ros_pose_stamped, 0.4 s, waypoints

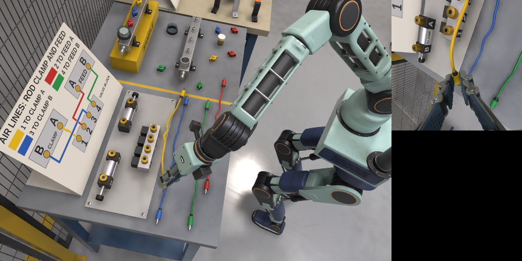R 440 537 112, 36 32 -88, -48 -74 -47, 15. Camera 276 804 936, 19 -47 -86, -85 -52 10
pose: {position: {x: 0.4398, y: 0.5374, z: 0.1122}, orientation: {x: -0.925, y: 0.287, z: -0.128, w: 0.214}}
gripper: {position: 0.0147}

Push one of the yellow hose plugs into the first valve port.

pose: {position: {x: 0.4951, y: 0.5098, z: 0.1418}, orientation: {x: -0.914, y: 0.079, z: -0.366, w: 0.155}}
gripper: {position: 0.0063}
